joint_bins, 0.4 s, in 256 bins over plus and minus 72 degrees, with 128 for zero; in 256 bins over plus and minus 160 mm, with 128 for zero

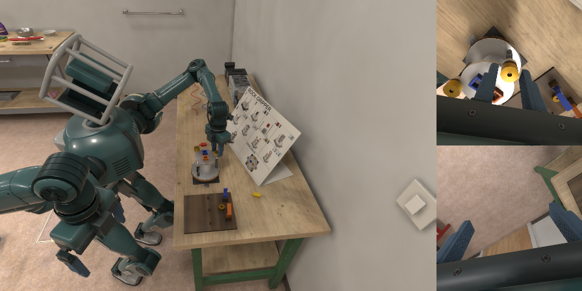R joints 6 131 22 100 -43 105 -157, 317 -361 333, 0 0 -100, 0 100 0, 110. L joints 127 46 -115 112 -65 84 115, 408 190 140, 0 0 -100, 83 -56 0, 32. Torso joints 245. Base. Camera 606 -522 820, -20 73 -66, 96 29 3

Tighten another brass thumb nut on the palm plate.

128 128 128 129 128 128 128 255 125 129 131 128 126 130 109 32 129 128 128 128
